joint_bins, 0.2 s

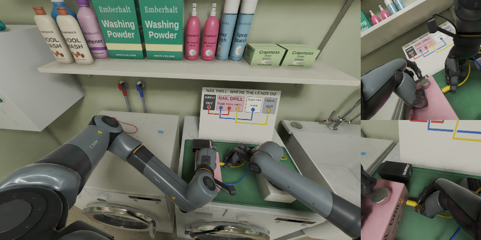R joints 37 52 -58 106 59 -52 64, 537 -77 24, -35 46 -82, 93 9 -35, 0, tips 20 38 124, 24 54 122, 6 44 75, -13 41 67. L joints 63 41 -105 120 -11 -93 129, 493 0 98, 50 -10 -86, -86 -18 -48, 15, tips 17 -25 106, 26 -68 109, 6 -44 75, -13 -40 67. Torso joints 715. Base. Camera 129 26 628, 71 23 -66, 31 -95 0

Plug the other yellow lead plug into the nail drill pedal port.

128 128 128 128 128 128 128 0 130 131 127 128 128 128 128 128 128 128 128 128 128 128 128 128 128 128 128 63 128 128 128 128 128 128 128 128 128 128 128 128 128 128 128 128
